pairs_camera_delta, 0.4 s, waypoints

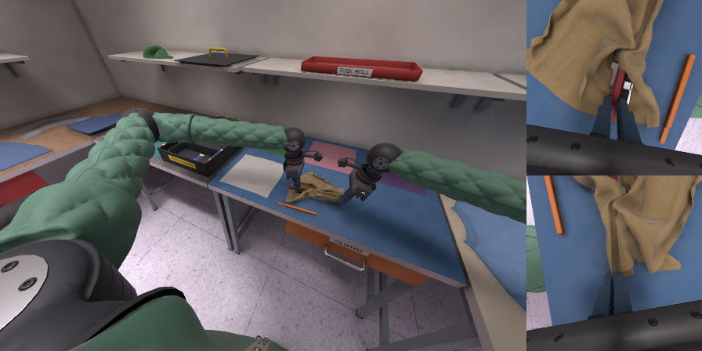R 301 90 655, -24 68 70, 33 -62 71, 2. L 142 42 728, 19 79 58, -36 61 -71, 10. Base. Camera 1300, 0 -76 -66

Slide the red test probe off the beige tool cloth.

R: position x=+3 y=+1 z=-1 rotation rx=-0.2 ry=+0.2 rz=-0.3 grip=-2 | L: position x=-11 y=-3 z=+3 rotation rx=+0.3 ry=-0.5 rz=+0.3 grip=-9 | base forward=+0 left=+0 turn_left=+0.0
